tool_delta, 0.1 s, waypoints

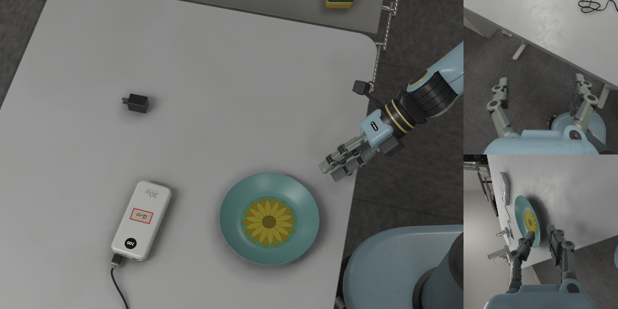R 178 1276 639, -73 59 -35, 53 81 25, 24. L 260 1187 83, -64 74 -21, -27 4 96, 104. Camera 1331, 0 89 46, 100 0 0

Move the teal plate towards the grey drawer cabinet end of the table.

R480499502500501501500 L500500500
